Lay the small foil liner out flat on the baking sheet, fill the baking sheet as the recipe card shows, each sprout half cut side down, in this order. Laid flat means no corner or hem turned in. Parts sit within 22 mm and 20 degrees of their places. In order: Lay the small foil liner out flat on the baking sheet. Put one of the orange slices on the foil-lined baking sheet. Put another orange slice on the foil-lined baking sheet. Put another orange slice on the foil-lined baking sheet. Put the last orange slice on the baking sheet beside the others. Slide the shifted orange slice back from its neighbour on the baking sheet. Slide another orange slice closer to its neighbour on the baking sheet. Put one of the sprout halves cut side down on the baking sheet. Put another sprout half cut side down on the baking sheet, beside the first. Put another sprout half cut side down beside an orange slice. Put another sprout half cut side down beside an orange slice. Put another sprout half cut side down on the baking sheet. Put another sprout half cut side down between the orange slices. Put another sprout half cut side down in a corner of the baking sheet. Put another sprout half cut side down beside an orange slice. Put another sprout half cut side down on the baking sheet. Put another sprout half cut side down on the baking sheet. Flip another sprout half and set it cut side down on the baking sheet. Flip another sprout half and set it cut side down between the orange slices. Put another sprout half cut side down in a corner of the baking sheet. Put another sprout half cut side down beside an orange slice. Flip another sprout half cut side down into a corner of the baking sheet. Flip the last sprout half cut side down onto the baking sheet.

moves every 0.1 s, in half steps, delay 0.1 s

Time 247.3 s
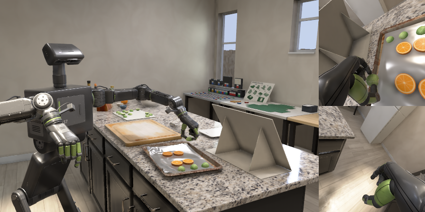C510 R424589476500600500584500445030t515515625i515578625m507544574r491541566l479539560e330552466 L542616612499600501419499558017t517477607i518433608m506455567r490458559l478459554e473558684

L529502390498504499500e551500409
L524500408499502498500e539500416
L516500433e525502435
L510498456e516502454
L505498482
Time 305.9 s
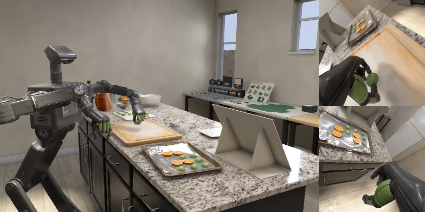C510 R435589552500600500597500476030t515515625i515578625m507544574r491541566l479539560e350553512 L462618709499600501452499588018t517477607i518432608m506456567r490459560l479460554e389560774

Re498500501 L535494376499536498500e621480445
L535494374500536500500
L536494378499534498500
L535496376498534499500
L535494376498532499500e594494400
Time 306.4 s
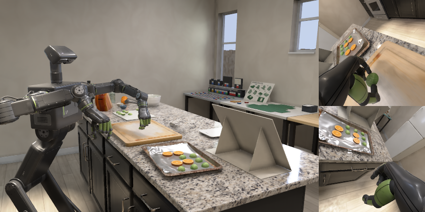C510 R435589552500600500597500476030t515515625i515578625m507544574r491541566l479539560e350553512 L472617675500600500483499599018t517477607i518432608m506456567r490459560l479460554e421556758

L533496374500530500500
L533494376499528498500
L533496376499528498500
L534496378498526499500e552512369
L534496380498524499500
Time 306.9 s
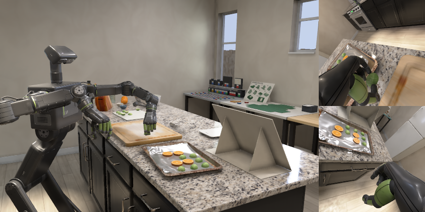C510 R435589552500600500597500476030t515515625i515578625m507544574r491541566l479539560e350553512 L483617641499600500512500599018t517477607i518432608m506456567r490459560l479460554e443557728

L530496392499518498500
L524496408500512500500
L517498435
L513498457
L508498483
